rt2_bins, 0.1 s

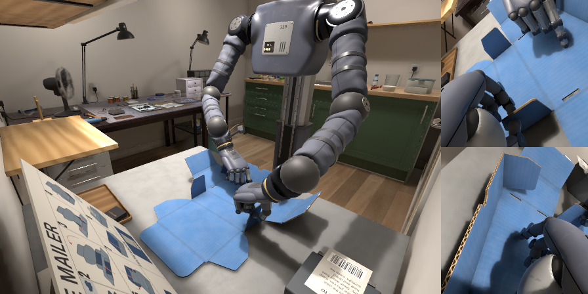R 419 91 12, 0 1 -100, 11 99 1, 71, tips 15 -11 122, 15 105 124, 6 43 75, -10 40 66, -22 39 60. L 546 248 39, 0 -7 -100, -2 100 -7, 0, tips 18 -37 106, 19 -51 107, 6 -45 62, -10 -42 56, -22 -42 51. Base. Camera 931 529 440, -64 -66 -39, -72 69 0

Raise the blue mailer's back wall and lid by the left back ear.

0 128 128 128 128 128 128 108 128 128 128 128 128 128 128 128 128 128 128 128 128 128 128 122 127 131 129 129 133 255 128 128 128 128 128 128 128 128 128 128 128 128 128 128 128 128 128 128
